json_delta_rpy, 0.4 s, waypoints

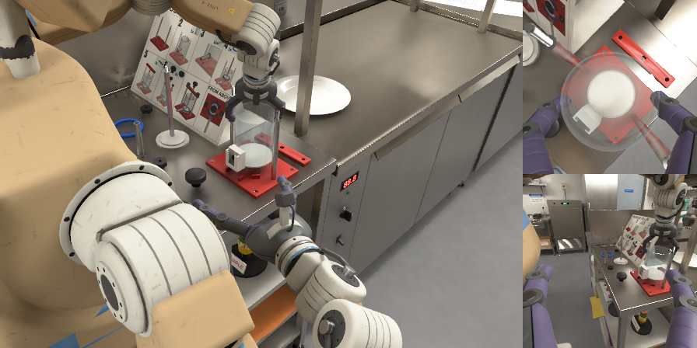R 260 -92 278, 18 98 -7, 98 -18 -3, 126, tips 0 -74 146, 0 74 147. L 537 224 158, 25 32 -91, 79 -61 0, 92, tips 0 55 146, 0 -54 147. Base. Camera -97 -548 778, 51 59 -62, 78 -63 4

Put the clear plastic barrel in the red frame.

{"right": {"position": {"x": 0.2, "y": 0.0, "z": -0.1}, "rotation": {"roll": -0.1, "pitch": 0.0, "yaw": 0.0}}, "left": {"position": {"x": 0.1, "y": 2.1, "z": -22.7}, "rotation": {"roll": -0.4, "pitch": 1.0, "yaw": 0.4}, "grip": 0.61, "thumb": {"thumb_x": 0.0, "thumb_y": -28.7, "thumb_z": -1.9}, "index": {"index_x": 0.0, "index_y": 44.1, "index_z": -7.7}}, "base": {"forward": 0.2, "left": -0.2, "turn_left": 0.0}}
